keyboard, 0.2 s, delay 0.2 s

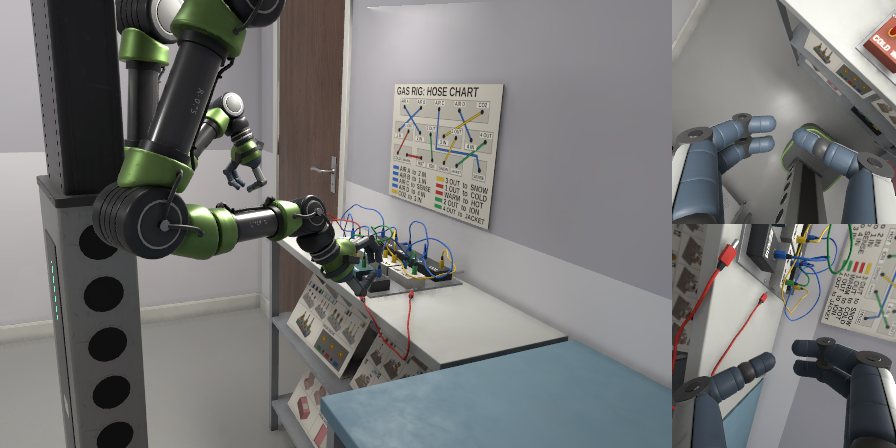R 103 367 1089, 74 31 60, 5 -91 41, 16, tips 0 -17 129, 12 16 130, -12 16 130. L -253 276 1478, -10 94 33, 88 24 -41, 16, tips 0 17 130, 12 -16 131, -12 -16 130. Base. Camera 1334, 1 24 97, 100 -3 0

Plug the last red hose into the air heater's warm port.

R> a2 f3 w10 k4 q9 l5
